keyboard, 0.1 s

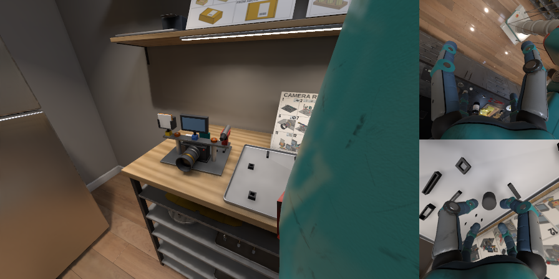R 435 287 456, 0 100 0, 33 0 94, 54, tips 0 -34 124, 33 0 123, 0 34 123, -34 0 123. L -447 -240 -296, 0 100 0, 57 0 82, 126, tips 0 73 123, 73 0 123, 0 -73 123, -73 0 123. Base. Head -55 28. Camera 387, 0 47 88, 100 0 0

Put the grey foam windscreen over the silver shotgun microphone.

R> f2 x1
